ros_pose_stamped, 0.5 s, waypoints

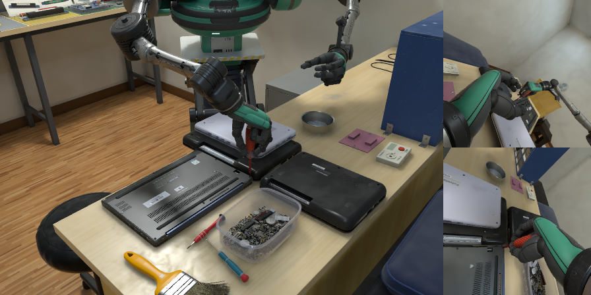R 581 5 97, 3 -3 -100, -21 98 -3, 10, tips 16 33 124, 24 57 125, 6 58 124, -10 43 56, -22 42 51. L 363 211 207, 37 -93 -2, -93 -36 -3, 42, tips 15 -18 124, 23 -75 126, 6 -75 125, -10 -40 66, -21 -39 60. Base. Camera 1373 -137 584, -85 8 -51, 11 99 -2
right_pose: {position: {x: 0.5814, y: 0.0048, z: 0.0972}, orientation: {x: -0.105, y: 0.994, z: -0.015, w: 0.014}}
right_gripper: {position: 0.0095}
right_thumb: {thumb_x: 0.0162, thumb_y: 0.0331, thumb_z: 0.1239}
right_index: {index_x: 0.0241, index_y: 0.0574, index_z: 0.1246}
right_middle: {middle_x: 0.0061, middle_y: 0.0579, middle_z: 0.1244}
right_ring: {ring_x: -0.0098, ring_y: 0.0435, ring_z: 0.0558}
right_little: {little_x: -0.0216, little_y: 0.0423, little_z: 0.0506}
left_pose: {position: {x: 0.3630, y: 0.2112, z: 0.2068}, orientation: {x: 0.584, y: -0.412, z: 0.584, w: 0.385}}
left_gripper: {position: 0.0418}
left_thumb: {thumb_x: 0.0145, thumb_y: -0.0181, thumb_z: 0.1245}
left_index: {index_x: 0.0232, index_y: -0.0748, index_z: 0.1256}
left_middle: {middle_x: 0.0059, middle_y: -0.0749, middle_z: 0.1254}
left_ring: {ring_x: -0.0102, ring_y: -0.0404, ring_z: 0.0661}
left_little: {little_x: -0.0214, little_y: -0.0388, little_z: 0.0596}
base: {forward: 0.0000, left: 0.0000, turn_left: 0.000}

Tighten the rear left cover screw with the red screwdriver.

right_pose: {position: {x: 0.5833, y: 0.0040, z: 0.0970}, orientation: {x: -0.105, y: 0.994, z: -0.014, w: 0.014}}
right_gripper: {position: 0.0006}
right_thumb: {thumb_x: 0.0165, thumb_y: 0.0483, thumb_z: 0.1189}
right_index: {index_x: 0.0230, index_y: 0.0529, index_z: 0.1229}
right_middle: {middle_x: 0.0058, middle_y: 0.0514, middle_z: 0.1216}
right_ring: {ring_x: -0.0099, ring_y: 0.0436, ring_z: 0.0557}
right_little: {little_x: -0.0212, little_y: 0.0424, little_z: 0.0505}
left_pose: {position: {x: 0.3632, y: 0.2113, z: 0.2067}, orientation: {x: 0.584, y: -0.412, z: 0.584, w: 0.385}}
left_gripper: {position: 0.0420}
left_thumb: {thumb_x: 0.0146, thumb_y: -0.0182, thumb_z: 0.1245}
left_index: {index_x: 0.0232, index_y: -0.0749, index_z: 0.1255}
left_middle: {middle_x: 0.0059, middle_y: -0.0750, middle_z: 0.1254}
left_ring: {ring_x: -0.0102, ring_y: -0.0405, ring_z: 0.0656}
left_little: {little_x: -0.0211, little_y: -0.0388, little_z: 0.0596}
